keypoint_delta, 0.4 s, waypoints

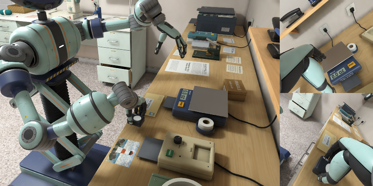R -20 543 699, 4 100 8, 37 -9 92, 42, tips 16 16 124, 20 73 125, 3 73 125, -13 73 122. L 132 341 896, 0 100 0, -94 0 34, 96, tips 15 12 123, 21 -106 124, 4 -106 125, -13 -107 122. Camera 602, 0 52 85, 100 0 0

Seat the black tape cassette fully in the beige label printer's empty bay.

R530448476500499516513502474t502539488i500478494m501488497r500495499 L500500500500500500500500500
